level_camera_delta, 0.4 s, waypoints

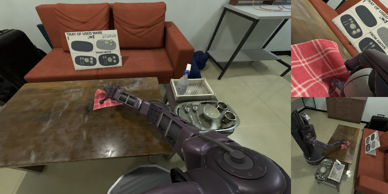R -253 558 504, -16 96 24, -54 -28 79, 0, tips 18 45 99, 18 56 106, 3 43 103, -10 44 102, -24 46 92. Base. Head -24 49. Camera 573, 0 75 66, 100 0 0

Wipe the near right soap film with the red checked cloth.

R424499459501490500500t499516490i498479492m500494497r500500500l500500500 B500500500
